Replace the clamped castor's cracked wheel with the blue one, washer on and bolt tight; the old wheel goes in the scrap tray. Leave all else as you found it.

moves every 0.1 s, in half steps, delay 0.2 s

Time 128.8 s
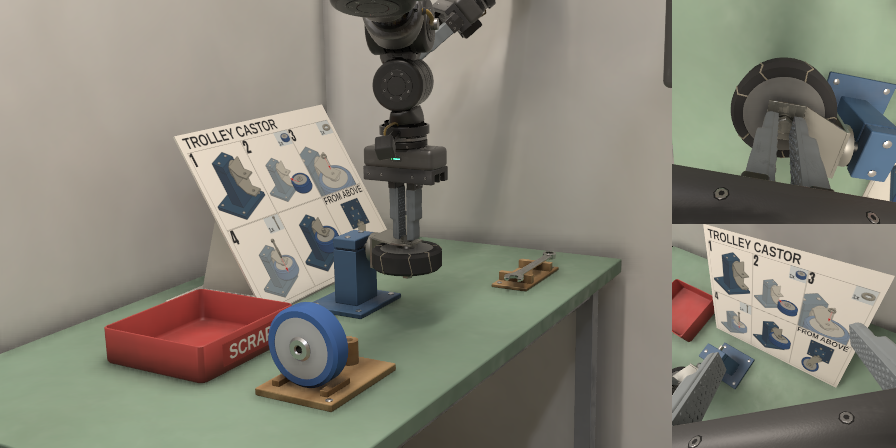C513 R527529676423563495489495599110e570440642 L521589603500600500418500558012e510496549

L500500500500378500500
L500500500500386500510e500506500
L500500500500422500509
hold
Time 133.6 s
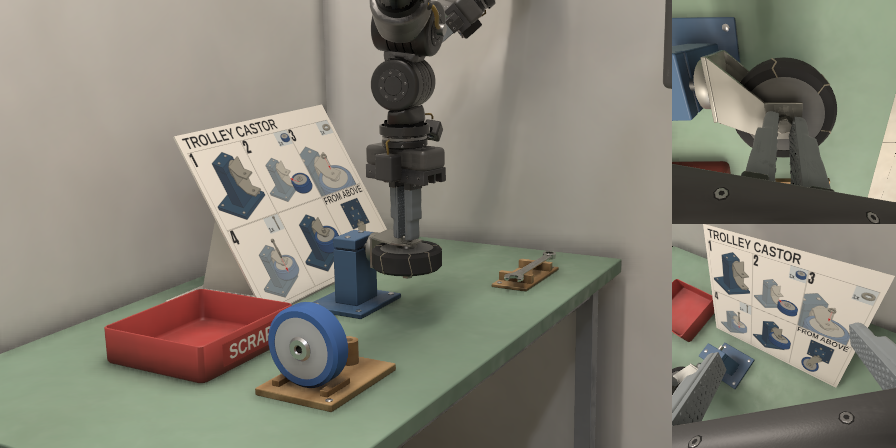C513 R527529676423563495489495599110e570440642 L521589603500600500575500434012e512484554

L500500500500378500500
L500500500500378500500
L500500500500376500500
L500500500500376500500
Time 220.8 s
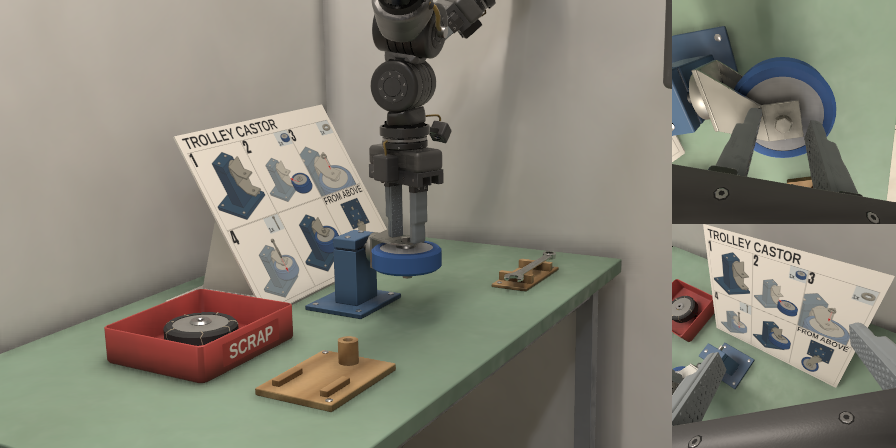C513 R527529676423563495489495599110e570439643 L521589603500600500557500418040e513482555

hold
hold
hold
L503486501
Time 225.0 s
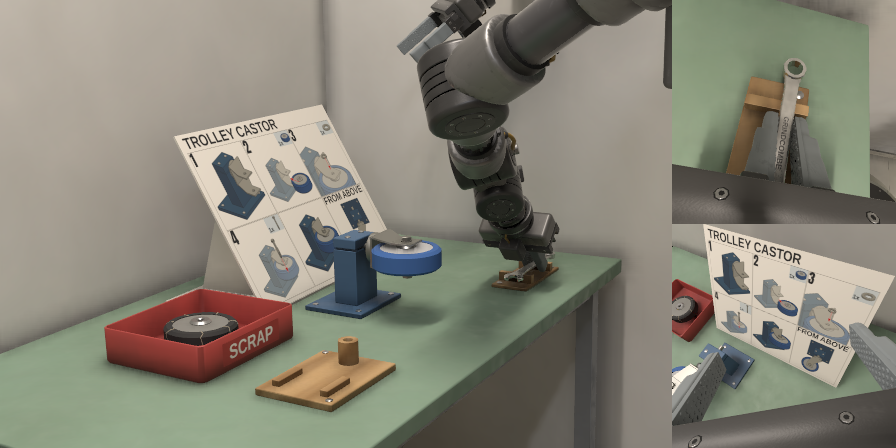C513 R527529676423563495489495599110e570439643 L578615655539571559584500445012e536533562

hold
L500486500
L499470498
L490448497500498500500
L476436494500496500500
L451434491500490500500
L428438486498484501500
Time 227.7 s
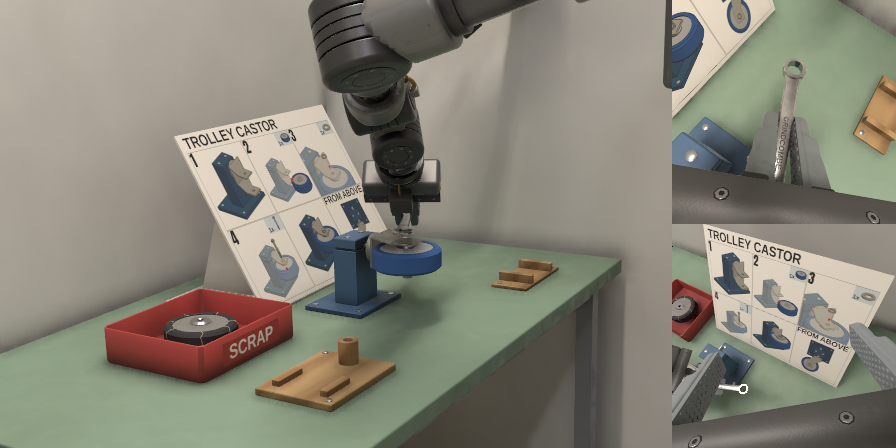C513 R527529676423563495489495599110e570439643 L524590634511571570599500485012e505515529

L502500478
L501502476
L503500480
L502502482
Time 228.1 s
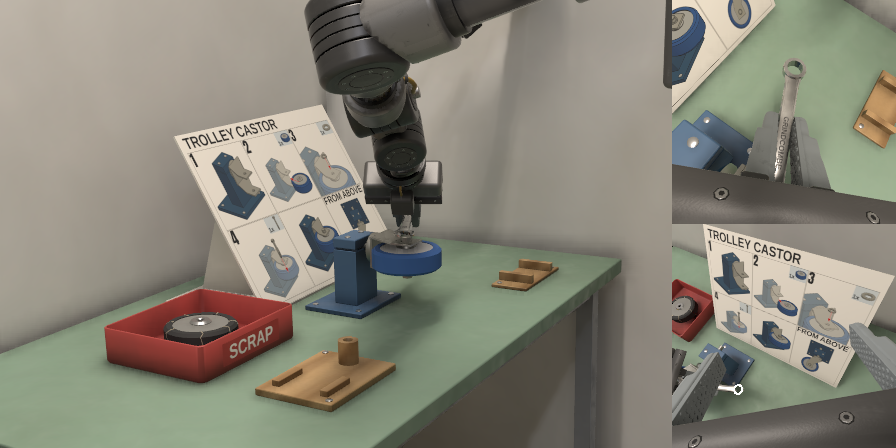C513 R527529676423563495489495599110e570439643 L524590632510571570599500485012e504515527

L501500487
hold
hold
hold
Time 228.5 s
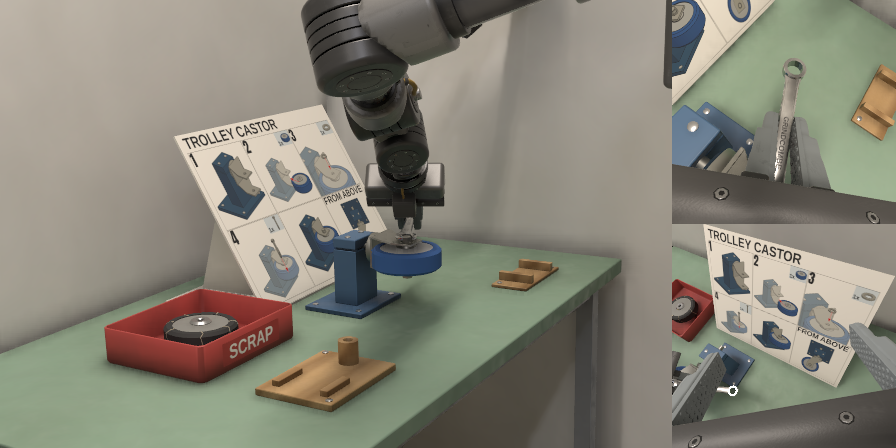C513 R527529676423563495489495599110e570439643 L524590628510570570599500485012e503515524

L509500496500512500500
L517500495500522500500
L527500492500534500500
L530500490498538501500
L537500485498546501500
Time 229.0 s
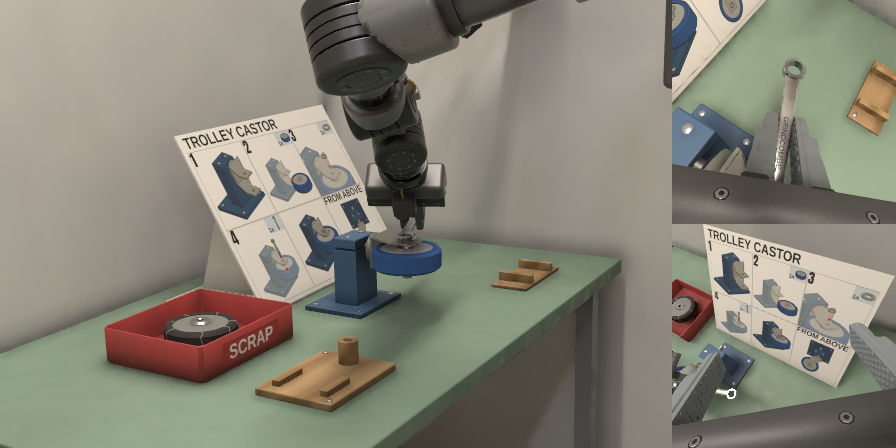C513 R527529676423563495489495599110e570439643 L526590628515570570598500479012e503514524

L536500483498546501500
L535500480500546500500
L534500478500546500500
L533500474498548501500
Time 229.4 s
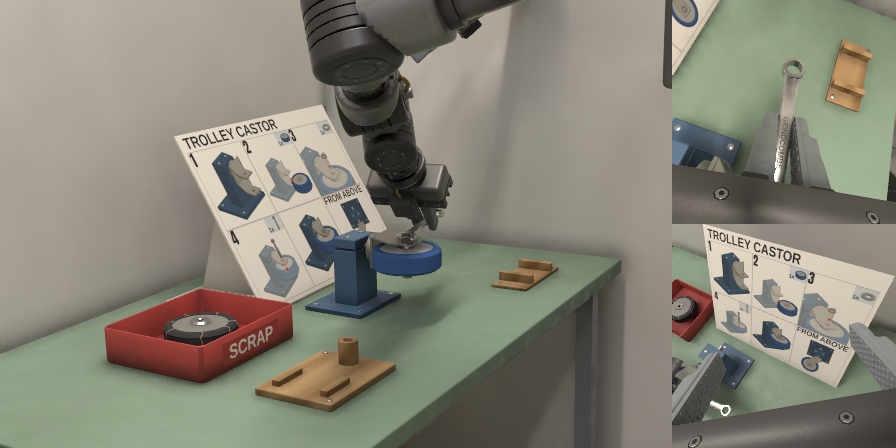C513 R527529676423563495489495599110e570439643 L531590626530570564590501457012e503512526

L532502472498548501500
L531500470498548501500
L528500467498548501500
L527502466498548501500
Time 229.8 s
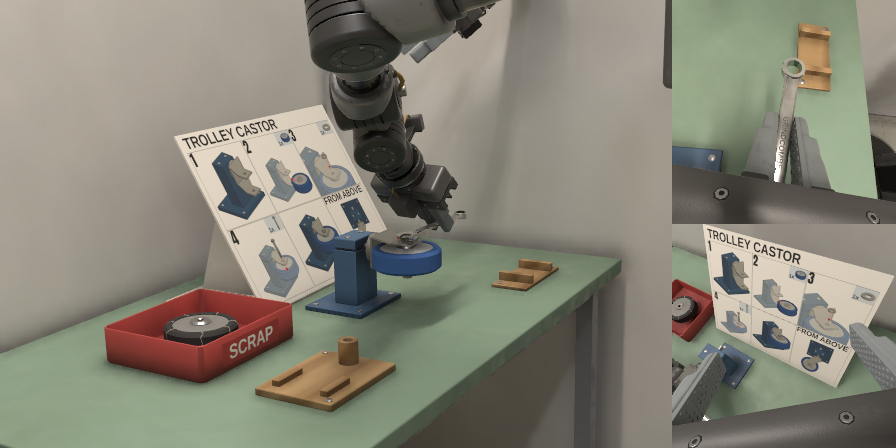C513 R527529676423563495489495599110e570439643 L536590623544570556578501437012e503509530

L526502462498548501500
L523502461497548499500
L522502457497550499500
L517502457497550499500
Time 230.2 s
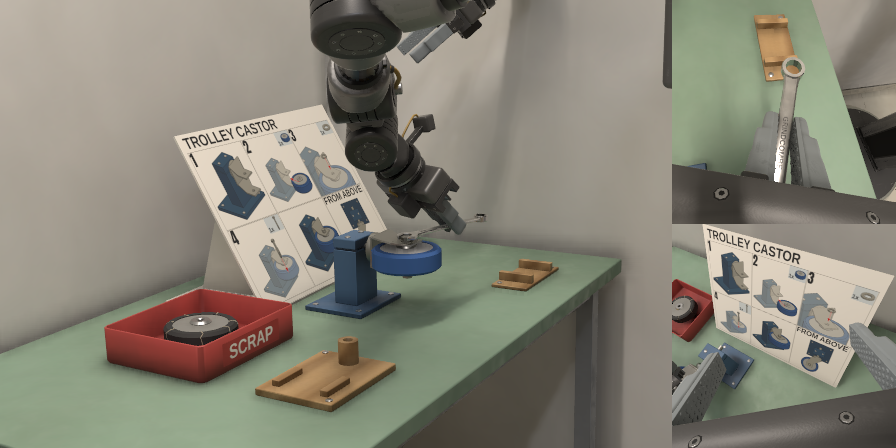C513 R527529676423563495489495599110e570439643 L541590618558570541556501417012e504505535

L516502455498550501500
L514502454496550501500
L511502451496550501500
L508502450496550501500
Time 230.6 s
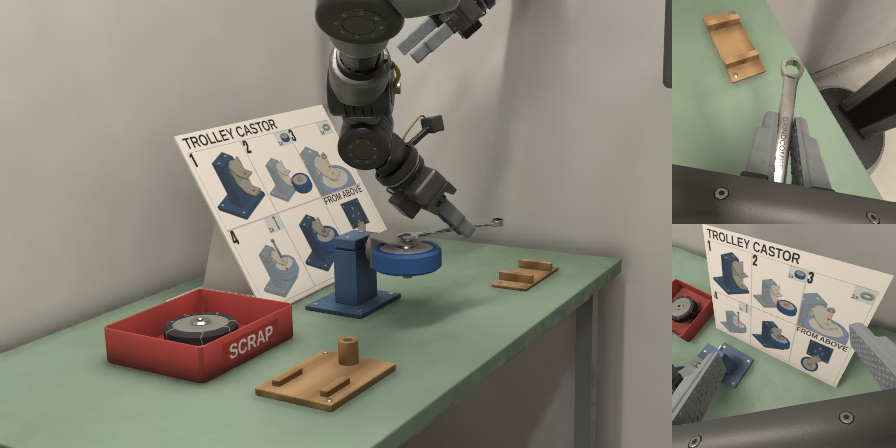C513 R527529676423563495489495599110e570439643 L544590613567570524532501405013e506501542

L504502451498548501500
L501500454496546501500
L498500458496540501500
L498500467496528501500
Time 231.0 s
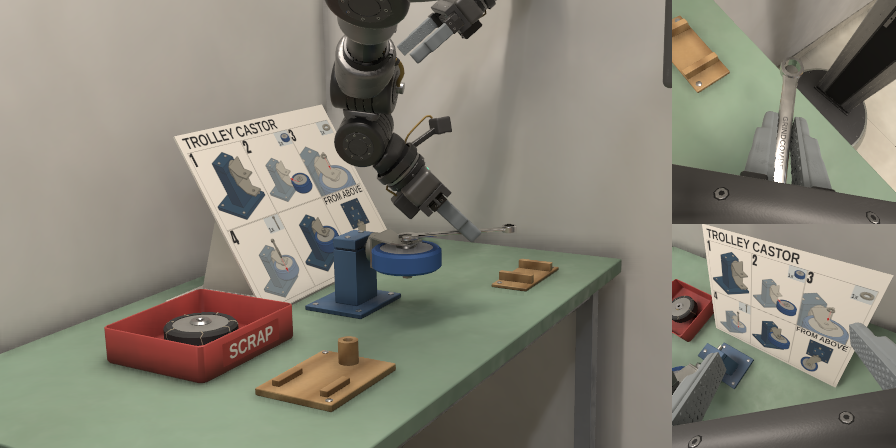C513 R528529677423563495489495599110e570439643 L546590606570571506506502400013e510497549

hold
hold
hold
L497502486498502501500
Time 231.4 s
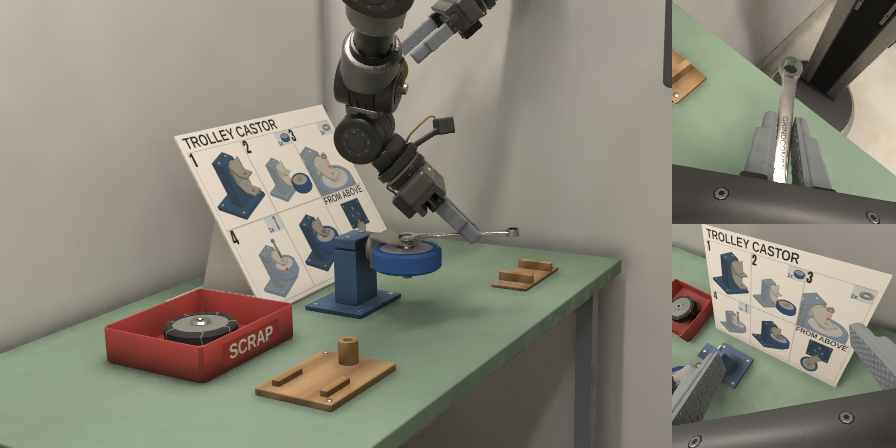C513 R528529677423563495489495599110e570439643 L546590603570571496492501400013e513495554

L498502494498494501500
L498500501498488501500
L499500509497486499500
L502500510498486501500
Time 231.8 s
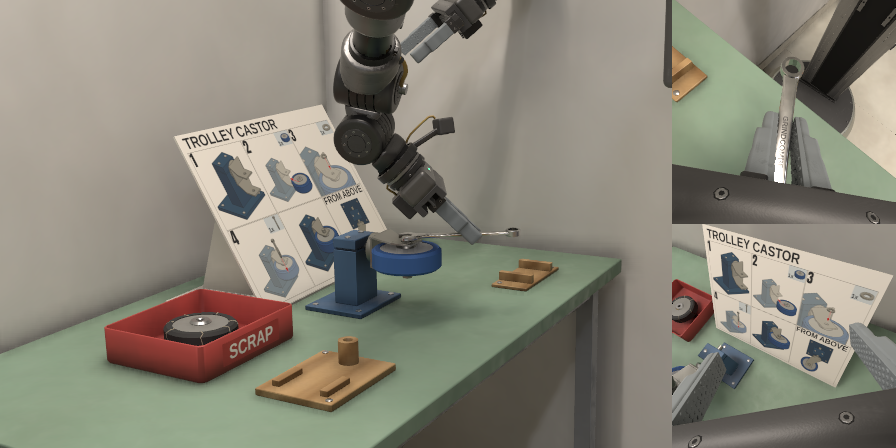C513 R528529677423563495489495599110e570439643 L546590603570571498495501400013e512495553

L508500510
L520498507
L529498508
L529498508
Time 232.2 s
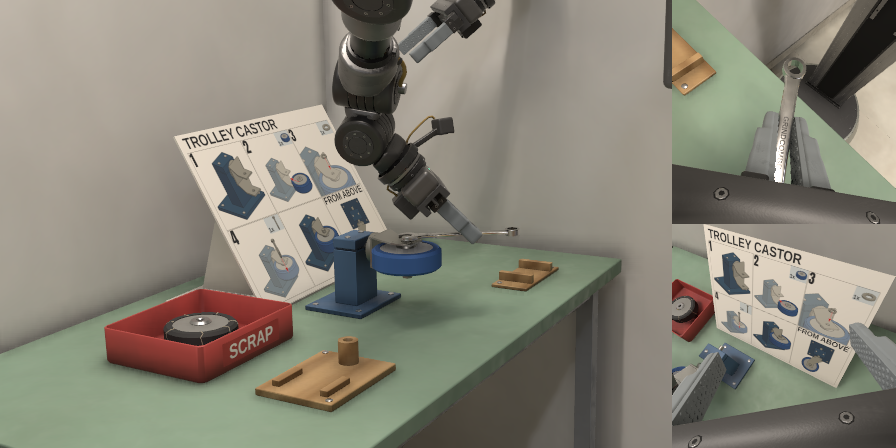C513 R527529676423563495489495599110e570439643 L546590605570571502503500400012e511496551

L521498509500498500500
L509498518500488500500
L498498529499474498500
L490500540500462500500
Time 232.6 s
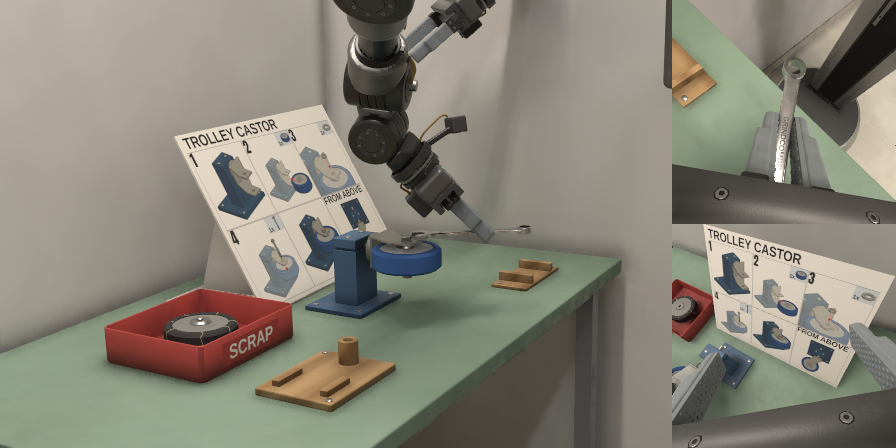C513 R527529676423563495489495599110e570439643 L551590606570571502503500400012e512496552

L485500545502454499500
L482498548502450499500
L478498547502450499500
L473498547500450500500
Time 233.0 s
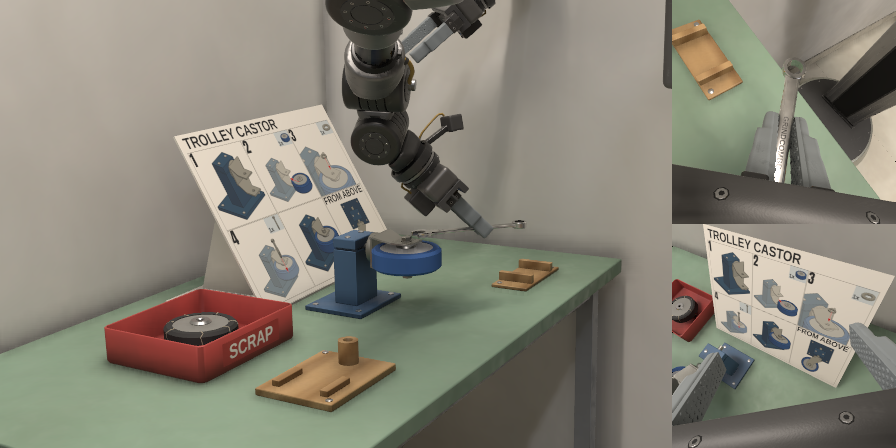C513 R527529676423563495489495599110e570439643 L550590613568571517524500403012e509500547

L470500544500450500500
L467500541500450500500
L463498538503450501500
L462498534503450501500
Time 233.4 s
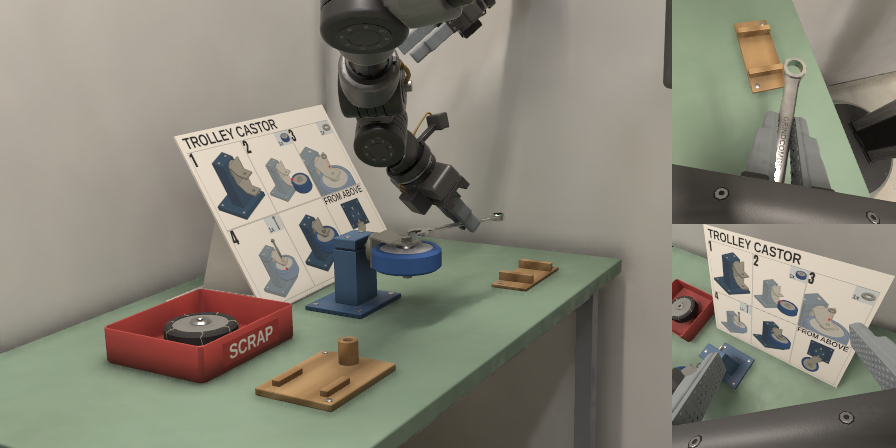C513 R527529676423563495489495599110e570439643 L546590622559571538554500416012e507505540

L458498530500452500500
L461500526500456500500
L465498520500464500500
L481500512500478500500
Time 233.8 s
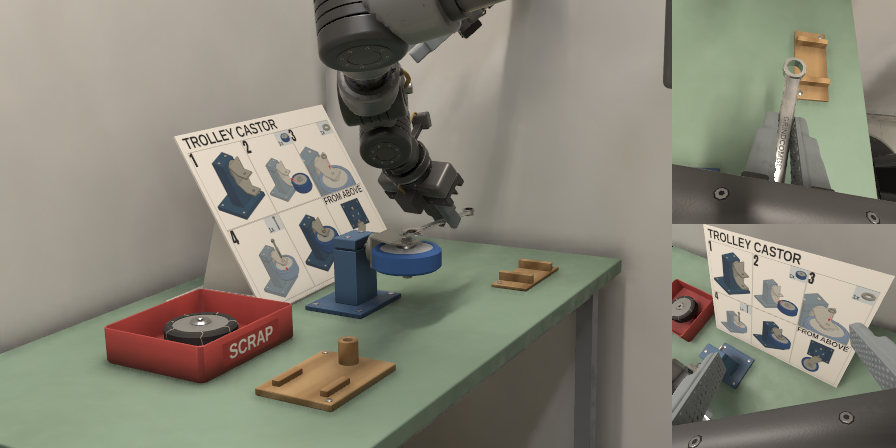C513 R527529676423563495489495599110e570439643 L539590629544571555578500438012e505510534

L491500504500490500500
L498500501
hold
hold
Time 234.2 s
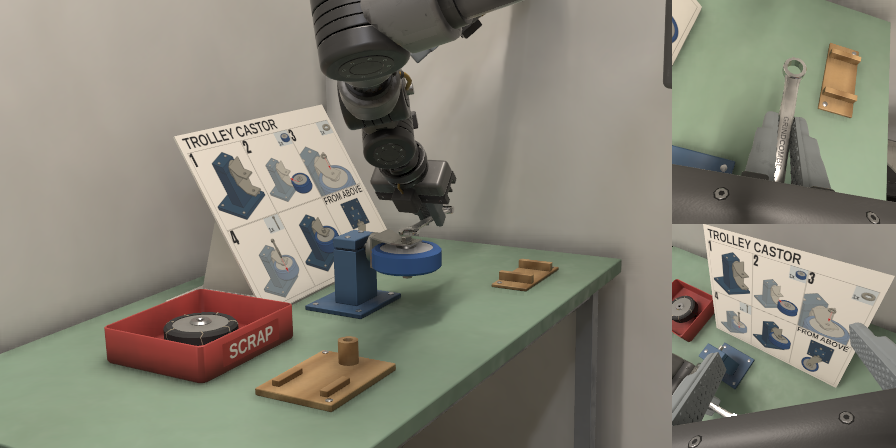C513 R527529676423563495489495599110e570439643 L534590632534571562588500452012e505512532

L500500494
L498500490
L495500483500498500500
L494500479
L496500478
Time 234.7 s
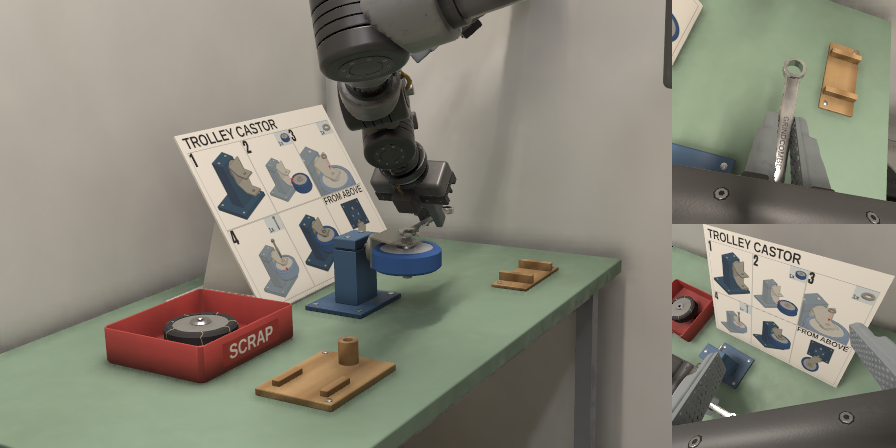C513 R527529676423563495489495599110e570439643 L534590631534571562588500452012e505512531

L494502481
L496500484
L497500488
hold
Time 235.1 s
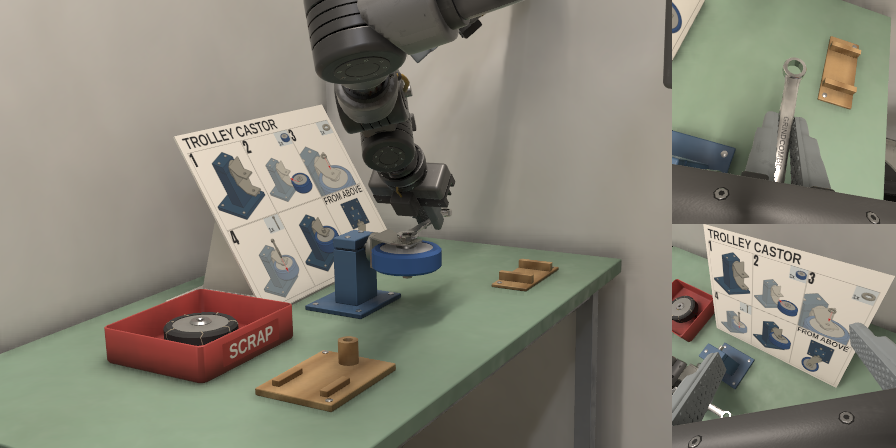C513 R527529676423563495489495599110e570439643 L533590627533571563588500453012e503512528

hold
L499500498
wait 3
L506500493500508500500
L513500490500518500500
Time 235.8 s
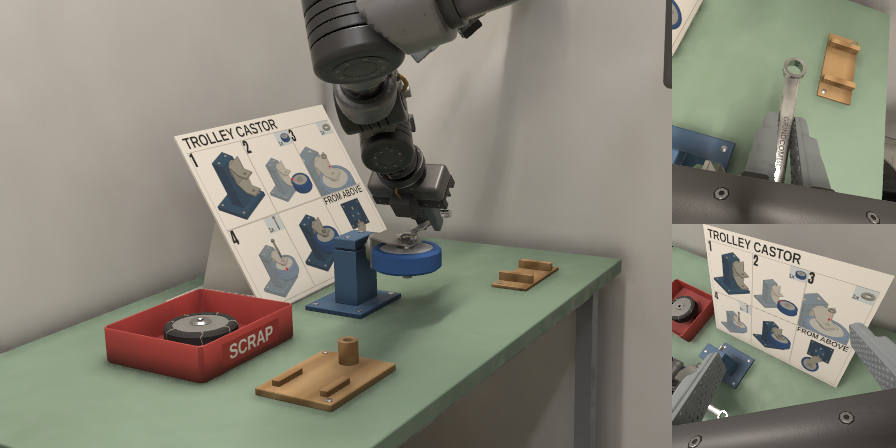C513 R527529676423563495489495599110e570439643 L532590626533571563588500453012e503512526

L520500486500528500500
L521500483500532500500
L529498476500540500500
L537498468497546499500
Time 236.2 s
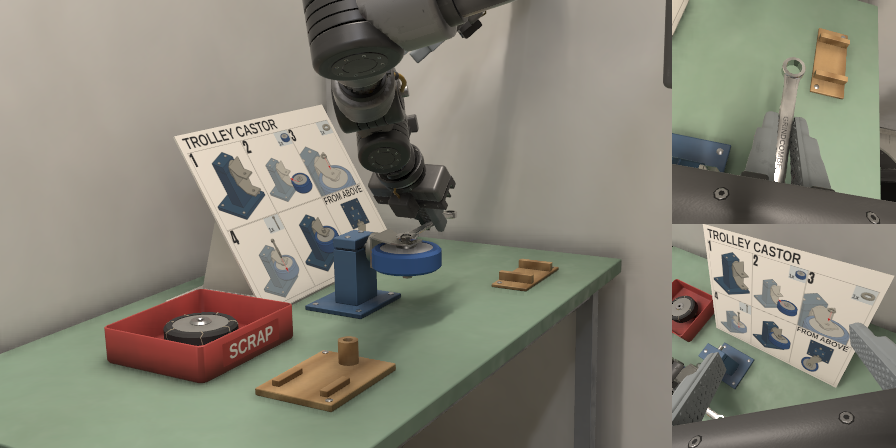C513 R527529676423563495489495599110e570439643 L534590625538571560584501445013e503511527

L542500464497548499500
L540498460497546499500
L538500459497542499500
L532500461497538497500
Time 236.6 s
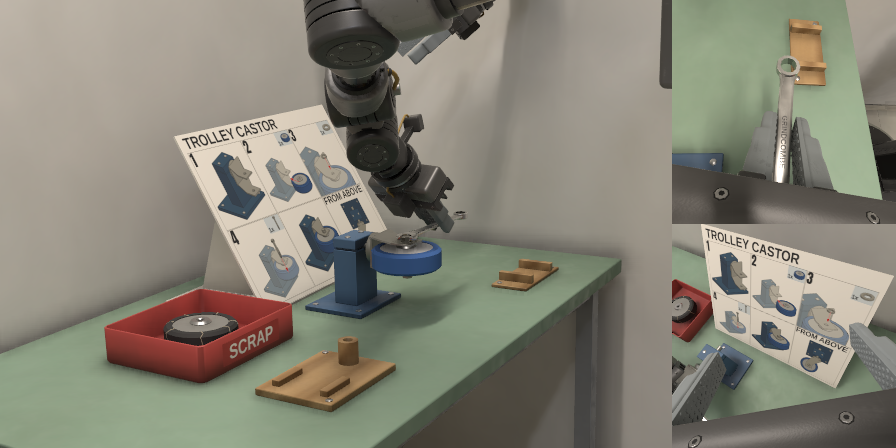C513 R527530677423564495489495599110e570439643 L537590623549571550570502429015e503508531

L526500468497530497500
hold
hold
hold
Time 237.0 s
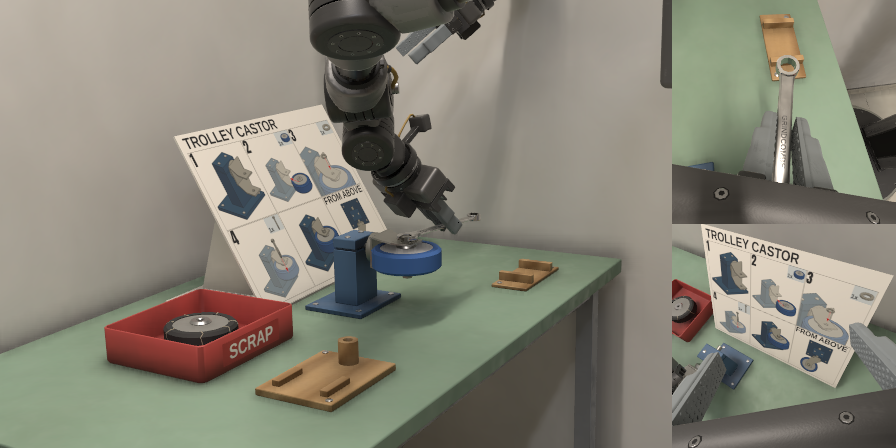C513 R527530677423563495489495599110e570439643 L539590620556571543559502419015e504506534

L513500484497500497500
L505500491495488498500
L498500501497480497500
L492500507499478498500
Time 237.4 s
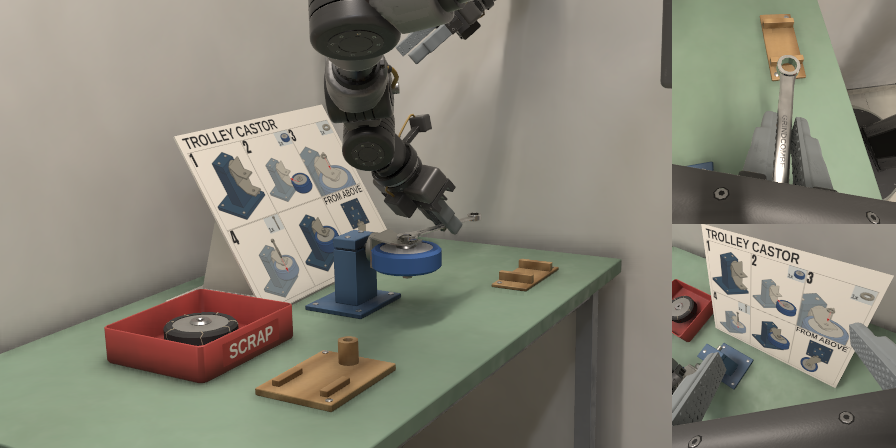C513 R527530677423563495489495599110e570439643 L539590620555571544562501421014e504506534

L494500513499484498500
L502500516
L517498528
L529496540
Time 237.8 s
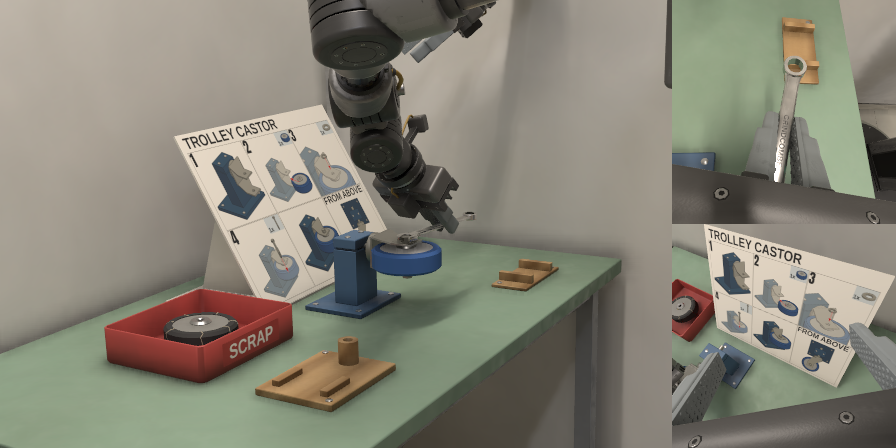C513 R527529676423563495489495599110e570439643 L538590622549571551572500430012e504508531

L549494554501496502500
L568494563501492502500
L585500568501488502500
L592512569500486500500
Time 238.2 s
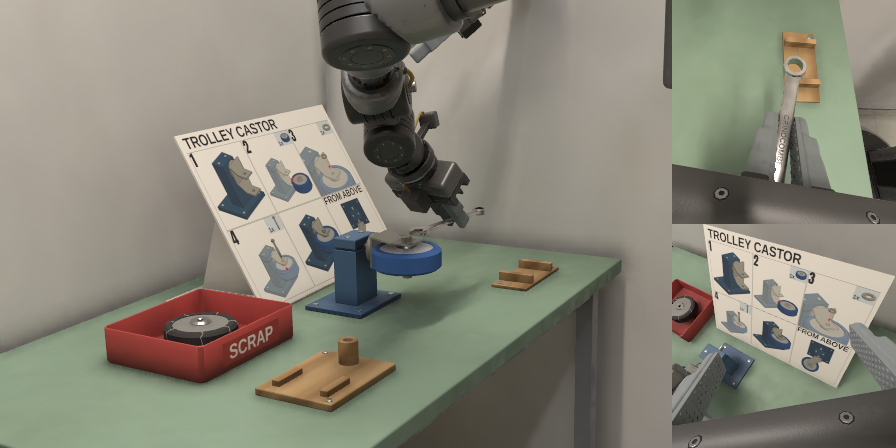C513 R527529676423563495489495599110e570439643 L545590630548571551573500431012e506509537

L596532568500486500500
L593548566500486500500
L588562560500486500500
L580566555500488500500
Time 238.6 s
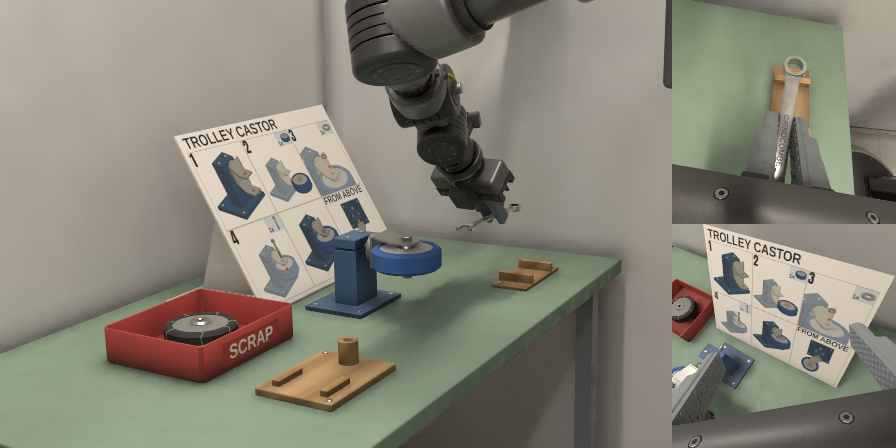C513 R527529676423563495489495599110e570439643 L562593643544571555578500437012e514515548

L562568542501490502500
L543568528501494502500
L520562513
L506552504
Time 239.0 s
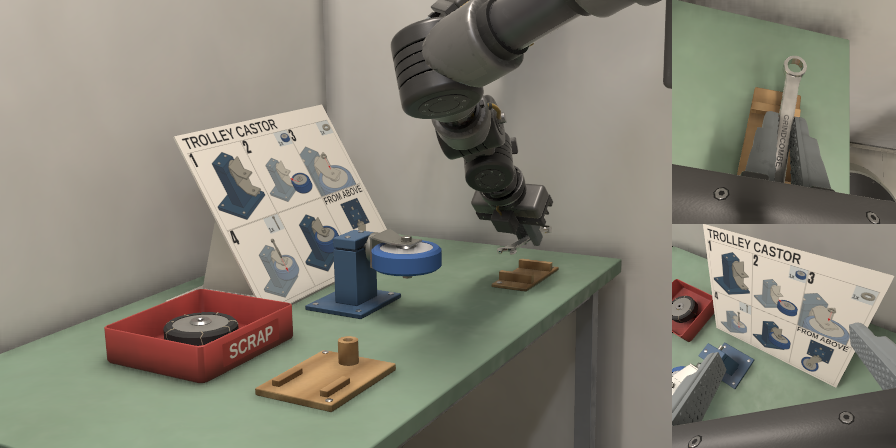C513 R527529676423563495489495599110e570439643 L576606653540571558582500443012e528526559

L498536501
L501522497
hold
hold
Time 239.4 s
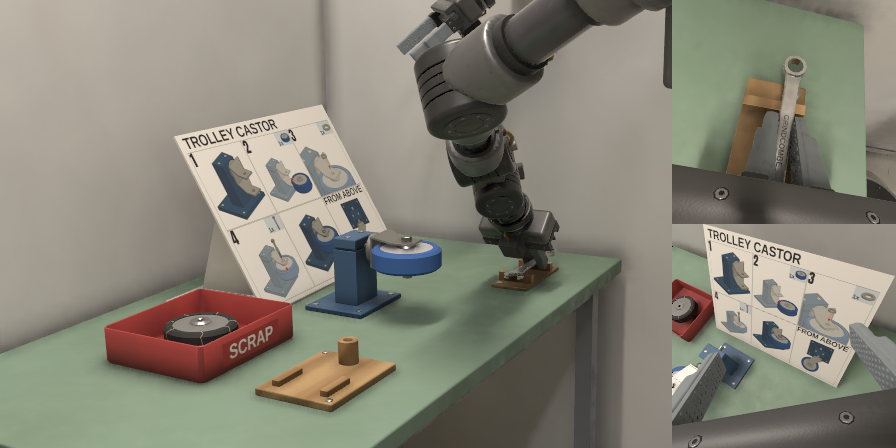C513 R527529676423563495489495599110e570439643 L578615654539571558583500444012e536533561

L500500500
hold
hold
L500500500502498499522
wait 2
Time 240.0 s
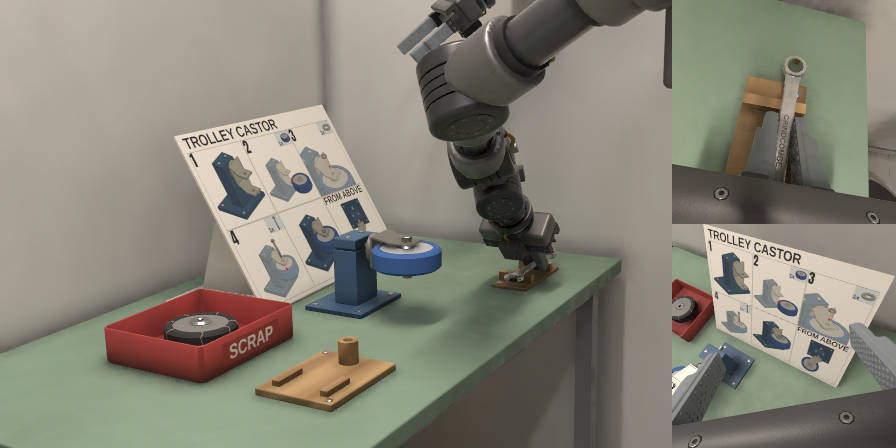C513 R527529676423563495489495599110e570439643 L578615654539571558583500444012e536533561

hold
hold
hold
L499492498
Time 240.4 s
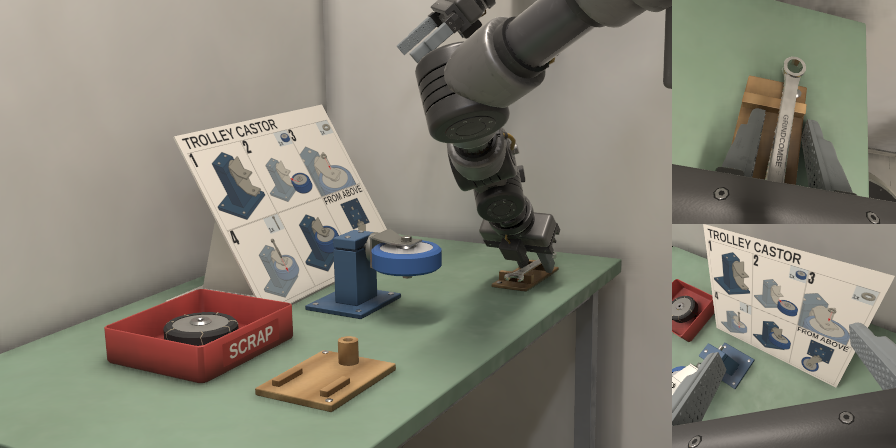C513 R527529676423563495489495599110e570439643 L578615654539571559583501444034e536534561

L499480496
L496460489
L497440477
L496420458500500500540
L502404441500502500540
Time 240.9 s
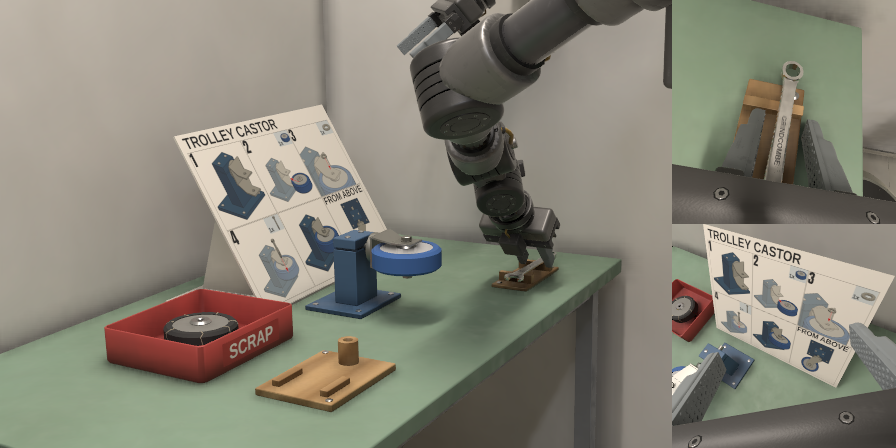C513 R527529676423563495489495599110e570439643 L578612653539571559583501445034e533532560

L505396427499502498540e426434454
L508392422499502498540
L507408431498500501540
L506432450500500500539
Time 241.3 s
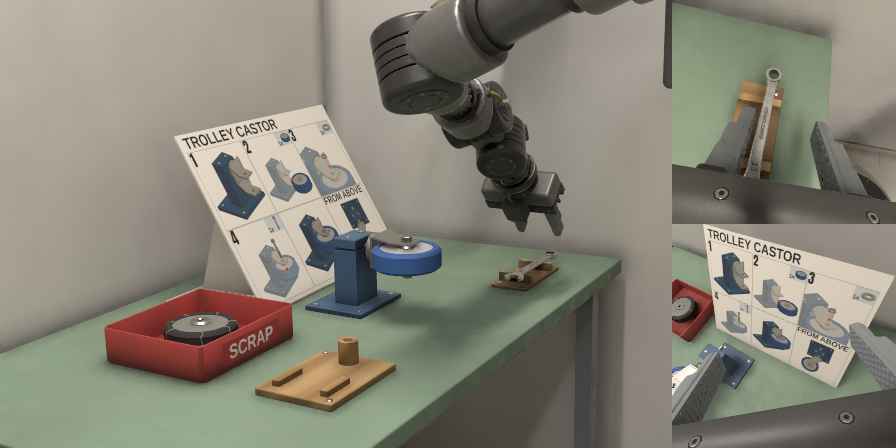C513 R527529676423563495489495599110e570439643 L577598645539571559583501444050e520522552

L506462472
L503484486
hold
L500500500
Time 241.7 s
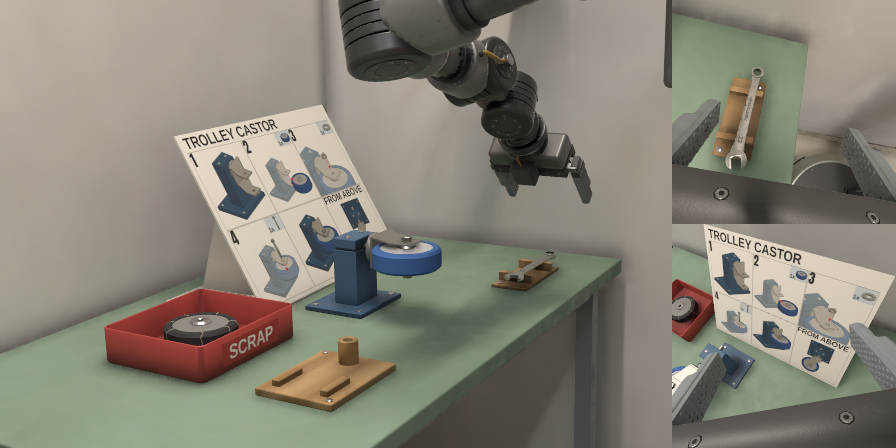C513 R527529676423563495489495599110e570439643 L578581633539570559583501445110e512513546

hold
hold
hold
hold
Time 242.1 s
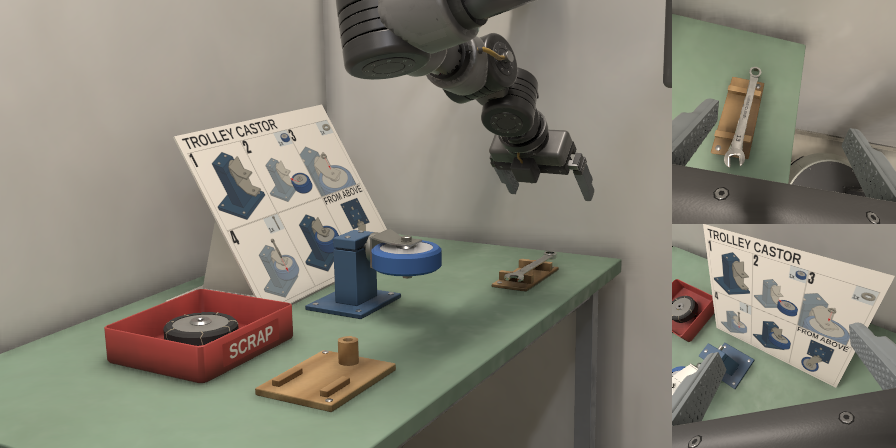C513 R527529676423563495489495599110e570439643 L579580632539571559583501444110e512513546

hold
hold
hold
hold
